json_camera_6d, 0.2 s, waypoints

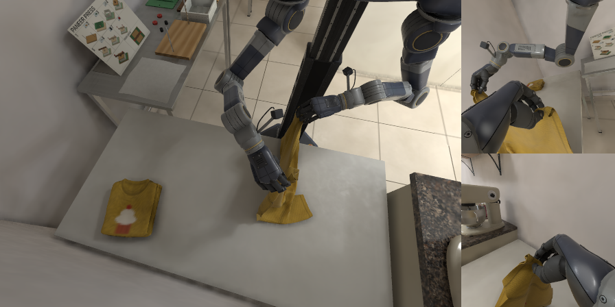R 163 82 632, 60 49 63, 9 74 -66, 0, tips 16 42 122, 21 57 125, 4 57 125, -12 54 122, -27 55 109. L 274 -158 822, -50 25 83, 84 -8 53, 0, tips 14 -42 123, 22 -56 125, 4 -56 125, -12 -52 121, -28 -53 109. Base. Camera 943, -3 -44 -90
{"right": {"position": [0.163, 0.082, 0.632], "rotation": [0.794, -0.456, -0.401, 0.093, 0.744, -0.662], "gripper": 0.000, "thumb": [0.016, 0.042, 0.122], "index": [0.021, 0.057, 0.125], "middle": [0.004, 0.057, 0.125], "ring": [-0.012, 0.054, 0.122], "little": [-0.027, 0.055, 0.109]}, "left": {"position": [0.274, -0.158, 0.822], "rotation": [-0.202, -0.964, 0.171, 0.841, -0.082, 0.535], "gripper": 0.000, "thumb": [0.014, -0.042, 0.123], "index": [0.022, -0.056, 0.125], "middle": [0.004, -0.056, 0.125], "ring": [-0.012, -0.052, 0.121], "little": [-0.028, -0.053, 0.109]}, "base": [0.000, 0.000, 0.000]}

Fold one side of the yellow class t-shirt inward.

{"right": {"position": [0.152, 0.081, 0.648], "rotation": [0.807, -0.452, -0.381, 0.111, 0.748, -0.654], "gripper": 0.000, "thumb": [0.017, 0.049, 0.120], "index": [0.021, 0.052, 0.123], "middle": [0.004, 0.055, 0.124], "ring": [-0.012, 0.054, 0.122], "little": [-0.027, 0.055, 0.109]}, "left": {"position": [0.261, -0.158, 0.841], "rotation": [-0.205, -0.958, 0.199, 0.862, -0.081, 0.500], "gripper": 0.000, "thumb": [0.016, -0.051, 0.119], "index": [0.021, -0.049, 0.123], "middle": [0.004, -0.054, 0.123], "ring": [-0.012, -0.051, 0.121], "little": [-0.028, -0.053, 0.109]}, "base": [0.000, 0.000, 0.000]}
